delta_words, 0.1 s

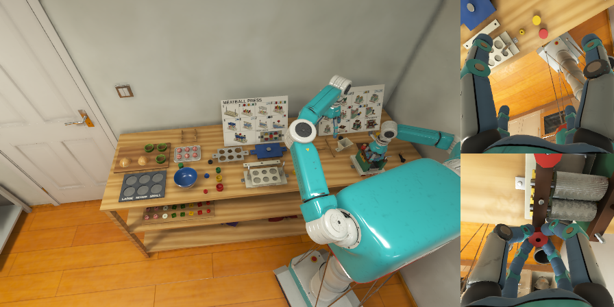R 739 1080 866, -1 100 -1, 83 1 -56, 17, tips 0 -14 123, 16 0 122, 0 17 123, -15 0 123. L 407 794 834, 0 100 0, 94 0 35, 126, tips 0 73 123, 73 0 123, 0 -73 123, -73 0 123. Base. Camera 1211, -3 76 65, 100 4 0

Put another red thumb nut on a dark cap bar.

R down 4 close 15t500517490i478500488m500475486r524500485 L right 0 B500500500
